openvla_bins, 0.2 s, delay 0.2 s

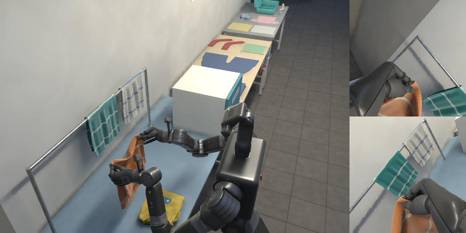R -180 110 1558, -94 33 1, -14 -42 90, 0, tips 15 41 125, 21 53 126, 1 52 126, -12 47 122, -28 49 110. L -280 233 1385, -46 -28 84, 84 -45 31, 0, tips 15 -39 126, 21 -54 127, 2 -50 126, -13 -47 122, -28 -50 110. Base. Camera 1439, -2 -82 -58

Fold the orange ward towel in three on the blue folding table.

128 128 128 128 128 128 0 128 128 128 128 128 128 128 128 128 128 128 128 128 128 128 128 128 128 128 128 128 0 128 128 128 128 128 128 128 128 128 128 128 128 128 128 128 110 83 126
